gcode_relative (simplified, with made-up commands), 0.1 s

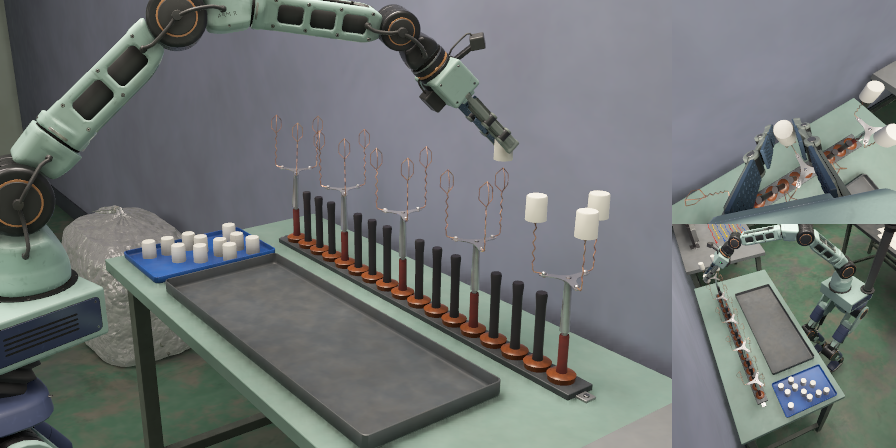R 725 -418 377, 60 -36 -71, -52 -86 0, 32. Base. Camera -505 -1156 696, 70 64 -32, 67 -74 -2

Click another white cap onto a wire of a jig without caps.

G91 G1 X-0.1 Y0.2 Z-8.7 A0.0 B0.0 C0.0 S0.0
